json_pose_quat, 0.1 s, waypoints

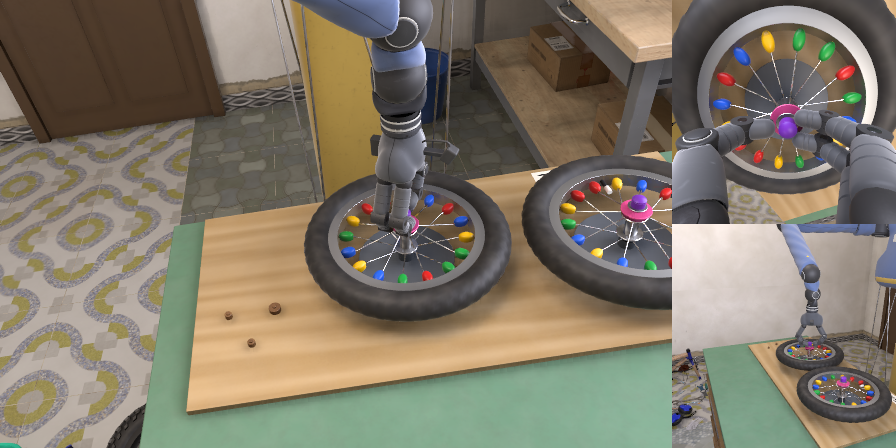R 642 -108 118, 0 0 -100, 79 -61 0, 21, tips 0 -22 158, 15 21 160, -15 21 160. Camera 1359 -313 789, -74 9 -67, 22 97 -11
{"arm": {"position": [0.642, -0.108, 0.118], "rotation": [0.001, -0.898, -0.440, 0.001], "gripper": 0.021, "thumb": [0.000, -0.022, 0.158], "index": [0.015, 0.021, 0.160], "middle": [-0.015, 0.021, 0.160]}}

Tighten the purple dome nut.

{"arm": {"position": [0.641, -0.109, 0.118], "rotation": [0.002, -0.859, -0.512, 0.001], "gripper": 0.011, "thumb": [0.000, -0.017, 0.159], "index": [0.015, 0.015, 0.160], "middle": [-0.015, 0.017, 0.160]}}
